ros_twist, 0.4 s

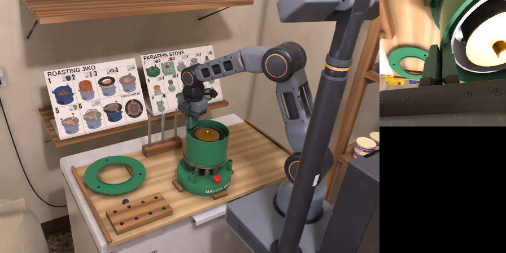R 483 149 236, 0 0 -100, -94 -33 0, 5. Base. Camera -493 789 925, 72 -47 -52, -52 -85 5

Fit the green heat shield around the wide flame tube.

twist: {linear: {x: 0.000, y: 0.000, z: -0.009}, angular: {x: 0.00, y: 0.00, z: 0.00}}
gripper: {position: 0.000}
cmd_vel: {linear: {x: 0.000, y: 0.000}, angular: {z: 0.000}}
